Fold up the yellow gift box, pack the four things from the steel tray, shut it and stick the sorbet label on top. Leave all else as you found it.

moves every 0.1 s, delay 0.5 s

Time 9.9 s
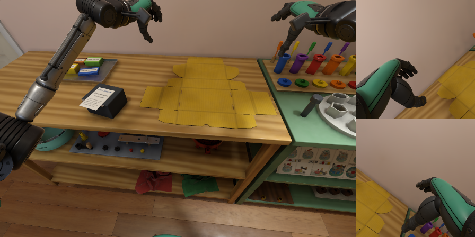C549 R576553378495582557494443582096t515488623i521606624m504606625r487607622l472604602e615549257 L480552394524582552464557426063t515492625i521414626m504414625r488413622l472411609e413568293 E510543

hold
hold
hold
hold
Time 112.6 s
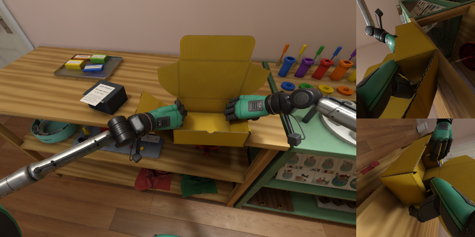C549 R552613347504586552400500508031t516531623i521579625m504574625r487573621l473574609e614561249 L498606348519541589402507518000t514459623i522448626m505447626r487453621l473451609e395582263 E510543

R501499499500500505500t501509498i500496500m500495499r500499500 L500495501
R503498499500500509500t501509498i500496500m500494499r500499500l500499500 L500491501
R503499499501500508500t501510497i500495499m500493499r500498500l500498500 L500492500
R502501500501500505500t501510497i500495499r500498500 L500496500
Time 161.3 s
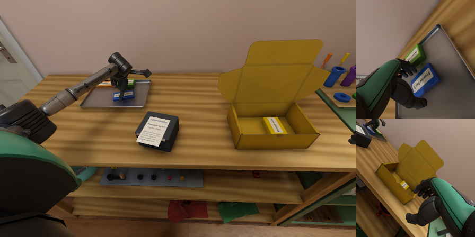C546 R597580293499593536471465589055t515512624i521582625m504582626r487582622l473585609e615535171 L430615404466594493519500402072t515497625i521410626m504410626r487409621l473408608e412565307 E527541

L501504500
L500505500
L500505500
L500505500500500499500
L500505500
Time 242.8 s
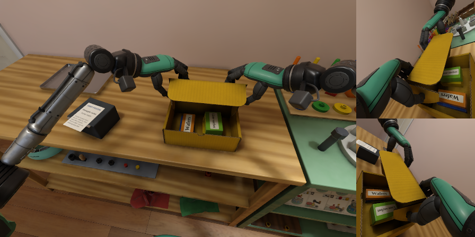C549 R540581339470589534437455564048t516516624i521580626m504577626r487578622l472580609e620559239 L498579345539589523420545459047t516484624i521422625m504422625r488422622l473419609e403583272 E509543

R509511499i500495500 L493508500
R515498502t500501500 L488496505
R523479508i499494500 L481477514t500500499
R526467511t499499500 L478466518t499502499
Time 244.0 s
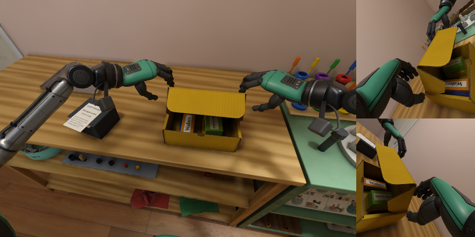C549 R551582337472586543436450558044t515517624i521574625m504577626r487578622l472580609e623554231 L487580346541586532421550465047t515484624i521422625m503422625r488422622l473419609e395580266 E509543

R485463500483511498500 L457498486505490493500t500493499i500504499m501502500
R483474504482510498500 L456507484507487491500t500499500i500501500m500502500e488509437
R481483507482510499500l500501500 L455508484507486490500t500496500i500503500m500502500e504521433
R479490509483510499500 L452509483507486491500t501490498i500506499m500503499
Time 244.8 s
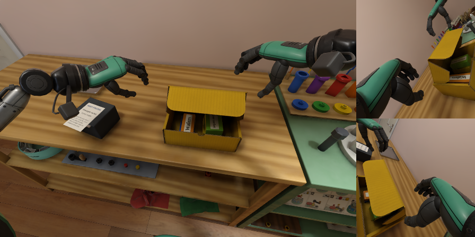C549 R544563337480596519447473580071t515504624i521589625m504589626r487590622l472592608e618550249 L466574341544578545433561458033t515477624i521429625m504428625r488428622l473426609e386580240 E509543

R471508512483510498500 L450508481505488491500
R474510509483510499500 L451508480505488492500
R478512503484509499500 L451508479506488492500
R485519487489507499500e491501506 L452508479505489492500e528504480
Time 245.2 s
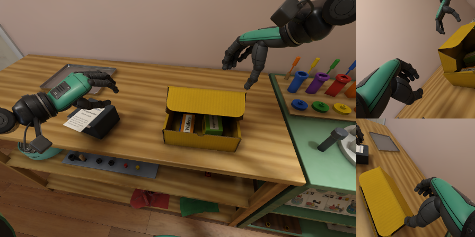C549 R534562341482598497459495591071t515503624i521589625m504590626r487590622l473591608e607548266 L446577334543567560450573453032t515476624i521429625m504429625r488428622l473426609e398589216 E509543

R491524475494504499500 L455507480505490493500e517499483
R496518479 L471505487503493496500e509498490
R499507491 L489502494
R500500499500500500500
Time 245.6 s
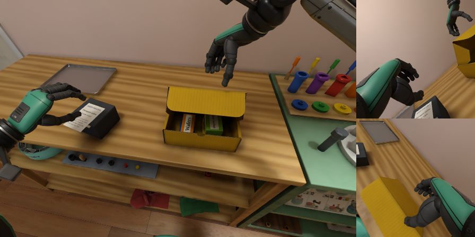C549 R522566344482595475472520594071t515503624i521589625m504590626r487590622l473591608e594545278 L426579327539557572468582453034t515478624i521428625m504428626r488428622l473426609e415595203 E509543

hold
R499501499501500500500t500503500i500496500m500497500r500497500l500497501
R499506493507500499500t500509500i500491500m500492500r500492500l500491501
R498512486514500498500t500512500i500487500m500488500r500488500l500488500
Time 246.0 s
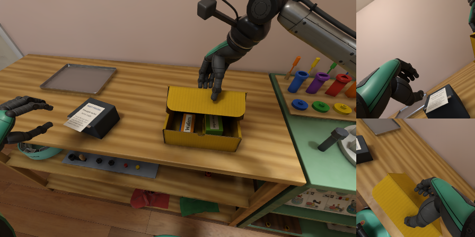C549 R518573337482593468477527593071t515503624i521589625m504590626r487590622l473591609e596548276 L410581321535550580480587455034t515478624i521428625m504428626r488428622l473426609e419594199 E509543

R497515481518500497500t500512500i500495500m500489500r500489500
R497516481519499497500t500504500m500501499r500497500l500500499
R497513488518499497500
R498510494517500497500t500505499i500494499m501498499r500501500l500501500
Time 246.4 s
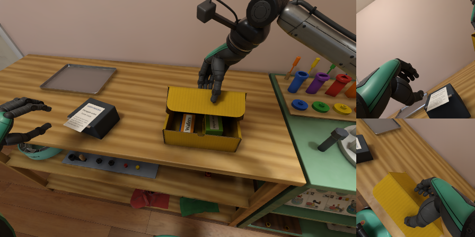C549 R518574336482594470477526594068t515505624i521587625m504588626r487589622l473589609e597548275 L410581321534550580480587454034t515478624i521428625m504428626r488428622l473426609e420594198 E509543

R498508498516500497500i500494500r500494500l500494500
R498509498516500497500m500495500
R498508499516500498500t501505500i500496500m500497500r500494500l500495500
R498509499515500498500t501506500i500496500m500498500r500497500l500497500
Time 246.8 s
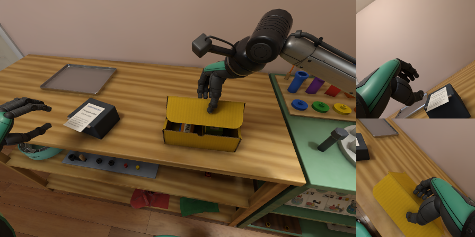C549 R517580330486599494478503597050t515515624i521581625m504580625r487578622l473580609e603553268 L410581321534550580480587454034t515478624i521428625m504428626r488428622l473426609e419594199 E509543

R499508500513500498500t501506500m500498500r500498500
R499508500511500498500t501507499i500497500m500498500r500497500l500497500
R499509500512500498500i500497500m500497500e502507494
R499509499513500498500r500497500l500497500
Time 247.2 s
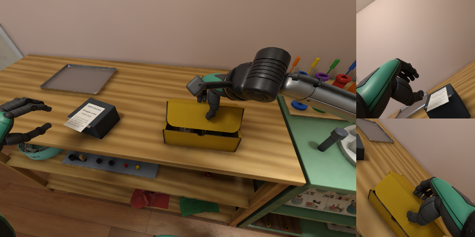C549 R517583330490598518477481595045t515517624i520576625m504578625r487574622l473576609e606556264 L410581321534550580480587454034t515478624i521428625m504428626r488428622l473426609e419594199 E509543

R499511497513500498500i500496500m500498500 L500500501
R500513496512500498500m500498500r500498500l499498500
R499514496508500498500t500502500m500499500
R499514496504501499500t500501500i501498499
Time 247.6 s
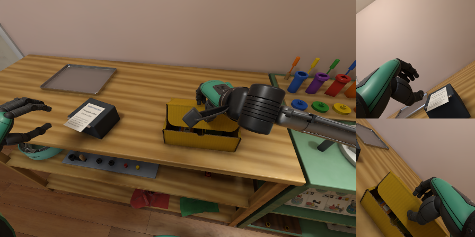C549 R516585330492593535476464590039t515520624i520574625m504575625r487571622l473573609e607559262 L410581321534550580480587454034t515478624i521428625m504428626r488428622l473426609e419594199 E509543

R500510498t500500501m500501501
R500505500500500499500i500499500
Rt500500501
hold
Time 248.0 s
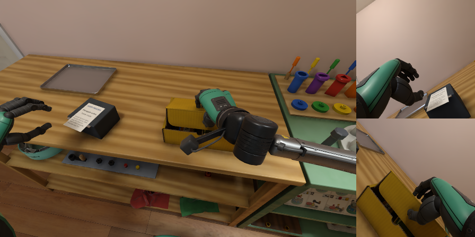C549 R516588328494585552475449582036t515522623i520573626m504572625r487568622l473571609e608564258 L410581321534550580480587454034t515478624i521428625m504428626r488428622l473426609e419594199 E509543

R501502501499500500500i500499500
R501502500496500501500i501500500
R501503499492500501500t500500499i500501500r500501500l500501500
R501504497490500501500t500499500i500501500m500502500r500502500l500502500
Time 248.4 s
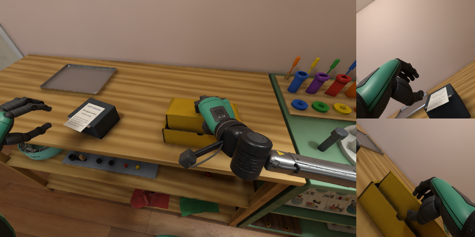C549 R515591327495584554475447581039t515520625i521573625m504573626r487568622l472570609e607565257 L410581321534550580480587454034t515478624i521428625m504428626r488428622l473426609e419594199 E509543

R501506495489500501500t499498500i500501500m500503500r500503500l500503500
R500509494488500502500t499497500i500502500m500503500r500503500l500503500
R500509494487500502500t500495500i500504500m500506500r500507500l500507500e500494504
R500509494488500502500t500490499i500511499m500511499r500516500l500516500
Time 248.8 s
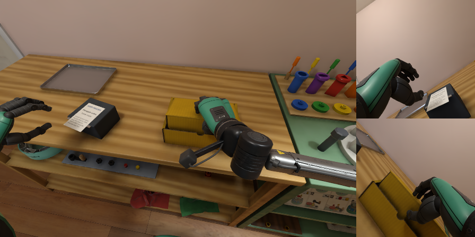C549 R516591327494586550475450583040t516519625i521574625m504573626r487568622l472570609e608565257 L410581321534550580480587454034t515478624i521428625m504428626r488428622l473426609e419594199 E509543

R500509494490500501500t500490500i500514499m500513499r500516500l501513501
R500510495492500501500m500512499r500512500l500511499
R500511496494500501500i500502500m500508499
R501511498496500501500t500499500m500504500
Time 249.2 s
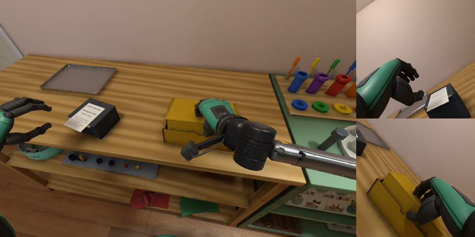C549 R516594324492593536476463590046t515516625i521578626m504578626r487571622l472573609e608563258 L410581321534550580480587454034t515478624i521428625m504428626r488428622l473426609e419594199 E509543

R500509499497500500500i500497501m500501501l500501500
R500506500498500500500m500499501
R500505500m500498501
Rm501497501
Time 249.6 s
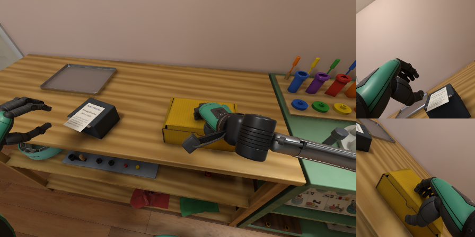C549 R516598322491597524477475594070t515506625i521591625m504591624r487588622l473589609e608563258 L410581321534550580480587454034t515478624i521428625m504428626r488428622l473426609e419594199 E509543

Rm501496501
Rm501495501
Rm500494501
R500500500t500502500i500499500m500496501r500498500l500498500 L500502500
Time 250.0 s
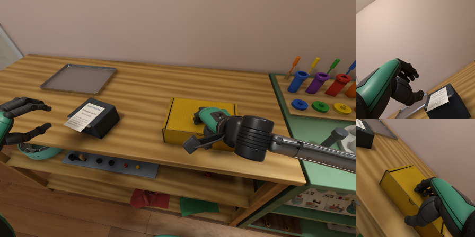C549 R516601321490597521477478595070t515506625i521589626m504593624r487588622l472591609e608563258 L410581321534550580480587454034t515478624i521428625m504428626r488428622l473426609e419594199 E509543

R500486500t500508500i500493500m500491501r500492500l500492500 L501513499
R503471502498500500500t500511500i500490500m500488500r500488500l500488500 L501525497
R517464511496501500500t500511500i500489500m500488500r500488500l500488500 L501532497500501500500e511503499
R533468520492502500500t500510500i500489500m500488500r500488500l500488500 L502534499e501498497
R542471525490502500500t500509500i500488500m500488500r500488500l500489500 L503533504499501500500e499500501
